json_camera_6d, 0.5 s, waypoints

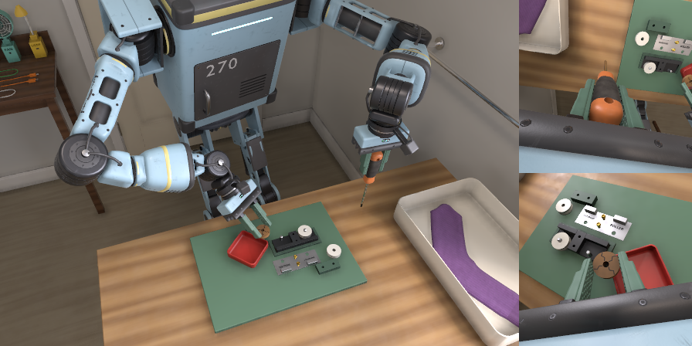R 5 145 1070, 59 78 21, -57 59 -57, 36. L 271 -15 982, 1 69 73, -97 18 -16, 31. Base. Camera 942, -1 -70 -72
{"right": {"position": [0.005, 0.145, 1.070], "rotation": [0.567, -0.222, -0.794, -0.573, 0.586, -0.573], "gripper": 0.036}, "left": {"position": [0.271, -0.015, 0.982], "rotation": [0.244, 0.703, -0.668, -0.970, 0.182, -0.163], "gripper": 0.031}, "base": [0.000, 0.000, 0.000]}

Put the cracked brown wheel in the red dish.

{"right": {"position": [-0.066, 0.151, 1.066], "rotation": [0.597, -0.257, -0.760, -0.504, 0.617, -0.604], "gripper": 0.000}, "left": {"position": [0.271, -0.015, 0.982], "rotation": [0.244, 0.703, -0.668, -0.970, 0.183, -0.162], "gripper": 0.000}, "base": [0.000, 0.000, 0.000]}
